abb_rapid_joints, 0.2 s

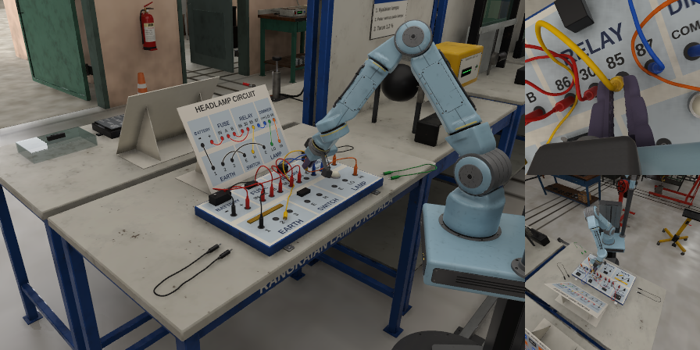R joints 37 36 41 122 -109 45 107, 562 -110 54, 43 -34 -83, -64 -76 -2, 10. Torso joints 515. Base. Camera 335 1231 666, 24 -87 -43, -96 -27 0
MoveAbsJ [37.3,36.0,41.1,122.1,-108.6,45.2,107.1], vmax, fine, tool0;
g_MoveTo 10.5;
Set_torso [515.0];
Set_base [0.0,0.0,0.0];

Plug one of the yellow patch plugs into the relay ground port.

MoveAbsJ [36.8,36.8,40.4,122.9,-111.4,45.9,109.5], vmax, fine, tool0;
g_MoveTo 0.0;
Set_base [0.0,0.1,0.0];
